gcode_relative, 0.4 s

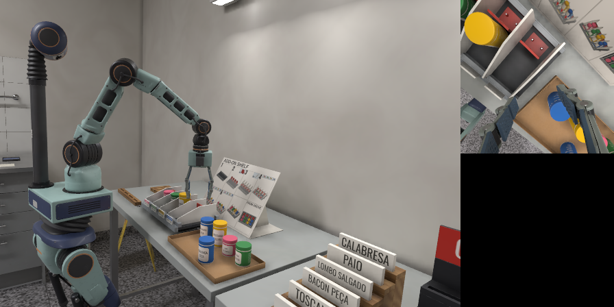R 376 -299 1022, 0 1 -100, 73 -69 0, 74. Base. Camera -477 -1231 1382, 74 66 -14, 67 -74 5

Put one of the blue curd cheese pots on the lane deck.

G91 G1 X-25.8 Y-77.5 Z-16.1 A0.0 B-0.2 C9.2 S73.6
